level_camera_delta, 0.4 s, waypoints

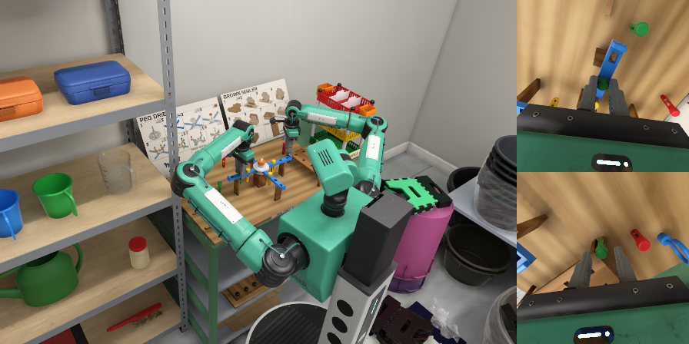R 224 1066 1648, 0 100 0, -18 0 98, 34. L -4 1036 1389, 0 100 1, -72 -1 69, 17. Base. Camera 1166, 4 60 80, 100 -7 0

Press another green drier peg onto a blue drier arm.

R500508500500500500500 L501499500500500500483 B500500500
